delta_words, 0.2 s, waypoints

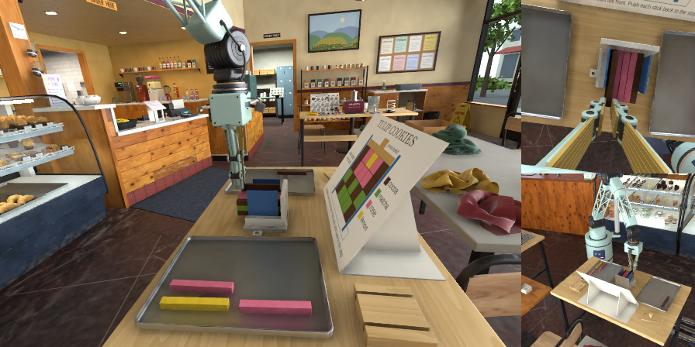R -78 258 684, 0 100 -1, -15 -1 -99, 12. Base. Camera 367, -2 33 94, 100 5 0

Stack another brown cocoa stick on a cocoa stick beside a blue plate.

R right 8 down 6 away 2 tipaway 0 close 2 B500500500
